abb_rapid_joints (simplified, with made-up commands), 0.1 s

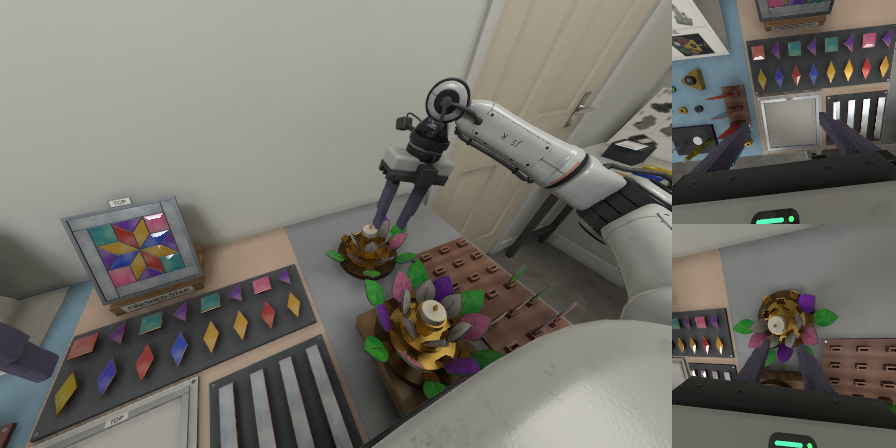R joints 66 66 -48 104 -87 102 52, 443 -324 139, 6 21 -98, -25 -94 -22, 51. L joints 120 64 -93 121 -67 103 -121, 350 269 219, 0 0 -100, 0 -100 0, 128. Torso joints 310. Base. Camera 146 -38 479, 67 -33 -66, -44 -90 0
T_ROB_R: MoveAbsJ [66.3,66.0,-48.0,104.5,-86.6,101.7,51.5], v10, fine, tool0;
T_ROB_R: g_MoveTo 51.2;
T_ROB_L: MoveAbsJ [119.5,63.6,-93.2,120.6,-66.6,103.1,-120.6], v10, fine, tool0;
T_ROB_L: g_MoveTo 128.0;
Set_torso [309.8];
Set_base [0.0,0.0,0.0];

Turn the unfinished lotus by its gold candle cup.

T_ROB_R: MoveAbsJ [75.9,55.7,-57.7,98.1,-92.9,108.7,43.7], v500, fine, tool0;
T_ROB_L: MoveAbsJ [119.5,63.6,-93.2,120.6,-66.5,103.1,-120.6], v10, fine, tool0;
Set_base [0.0,0.1,0.0];
